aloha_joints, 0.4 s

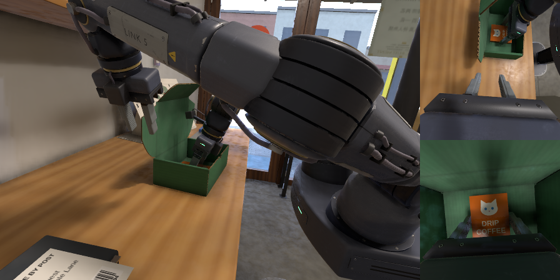R joints -7 51 34 101 -77 57 90, 496 -1 840, 36 -4 -93, -12 -99 0, 83. L joints 33 58 83 58 -53 101 -69, 569 209 1011, -5 -44 -90, -99 11 0, 40. Torso joints 447. Base. Camera 355 634 1125, 15 -95 -28, -98 -18 9
[0.579, 1.016, 1.445, 1.009, -0.918, 1.757, -1.207, 0.37, -0.117, 0.893, 0.593, 1.763, -1.336, 0.994, 1.570, 0.76, 0.447, 0.000, 0.000, 0.000]

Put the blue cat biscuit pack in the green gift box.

[0.579, 1.016, 1.445, 1.011, -0.918, 1.757, -1.206, 0.37, -0.119, 0.871, 0.606, 1.760, -1.309, 1.011, 1.549, 0.91, 0.447, 0.000, 0.000, 0.000]
